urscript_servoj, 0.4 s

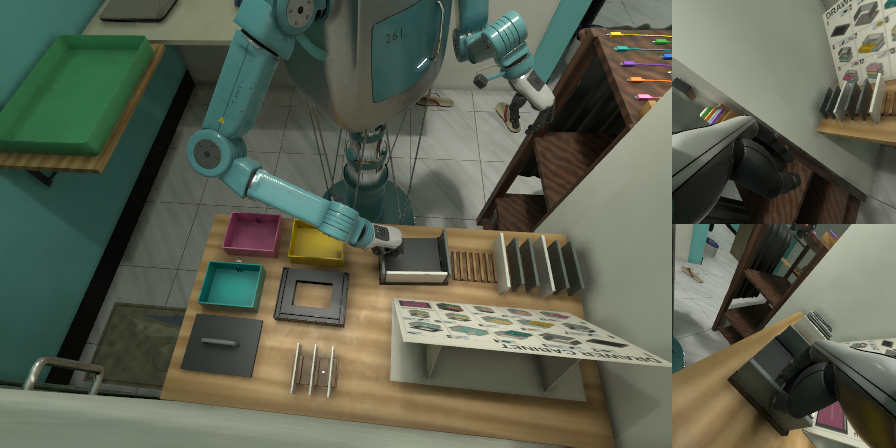R joints 5 52 -29 102 68 -45 -37, 366 -270 68, 0 0 -100, 59 81 0, 7, tips 15 34 125, 21 57 125, 4 56 125. L joints 12 12 -35 132 -19 -106 41, 390 152 227, 8 7 -99, -96 -25 -9, 16, tips 15 -31 124, 21 -62 125, 4 -62 125. Torso joints 419. Base. Camera 601 -555 878, -40 26 -88, 63 77 -6
servoj([0.0860, 0.9116, -0.5116, 1.7794, 1.1869, -0.7852, -0.6445]) # right
rq_move(236) # right
set_thumb([0.015, 0.034, 0.125]) # right
set_index([0.021, 0.057, 0.125]) # right
set_middle([0.004, 0.056, 0.125]) # right
servoj([0.2103, 0.2096, -0.6061, 2.3119, -0.3381, -1.8458, 0.7201]) # left
rq_move(212) # left
set_thumb([0.015, -0.031, 0.124]) # left
set_index([0.021, -0.062, 0.125]) # left
set_middle([0.004, -0.062, 0.125]) # left
set_torso([0.419])
set_base([0.000, 0.000, 0.0000])

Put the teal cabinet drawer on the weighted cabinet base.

servoj([0.0862, 0.9112, -0.5114, 1.7788, 1.1877, -0.7849, -0.6454]) # right
rq_move(214) # right
set_thumb([0.015, 0.032, 0.124]) # right
set_index([0.021, 0.062, 0.125]) # right
set_middle([0.004, 0.062, 0.125]) # right
set_middle([0.004, -0.063, 0.125]) # left
set_base([0.000, 0.000, -0.0001])
